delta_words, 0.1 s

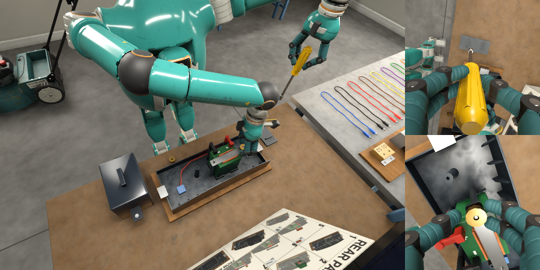R 177 592 355, 0 100 -3, 14 -3 -99, 26, tips 0 -22 145, 12 22 147, -12 21 146. L 331 378 535, 0 100 0, 61 0 -79, 13, tips 0 16 145, 12 -12 145, -12 -16 146. Base. Camera 742, 5 83 55, 100 -6 0

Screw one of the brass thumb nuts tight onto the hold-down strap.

R left 1 up 1 near 1 ccw 30 open 2t500499500i500501500m500502500 L right 0 close 13t500479490i500510496m500520491 B500500500
